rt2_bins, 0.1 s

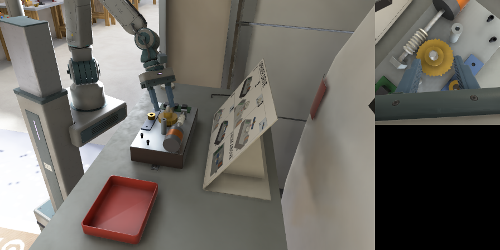R 4 -464 128, -24 -46 -85, -90 44 1, 48. Base. Camera -649 -911 573, 73 40 -55, 50 -86 5

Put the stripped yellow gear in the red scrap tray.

0 128 125 125 128 128 128 144 128 128 128
